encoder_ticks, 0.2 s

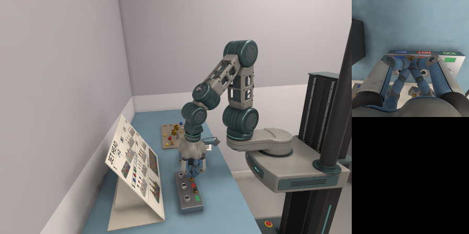R joints -1 -30 -3 140 7 41 -24, 456 102 73, 6 -7 -100, 65 76 -1, 8, tips 0 -13 157, 15 0 157, 0 14 157, -12 0 157. Torso joints 593. Base. Camera 521 764 568, -2 -94 -35, -100 5 -6
2035,1708,2015,3643,2131,2520,1780,8,0,-13,157,15,0,157,0,14,157,-12,0,157,593,0,0,2048

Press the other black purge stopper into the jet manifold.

2035,1709,2034,3655,2128,2486,1785,0,0,-5,152,2,0,149,1,-1,148,2,0,149,593,0,0,2048
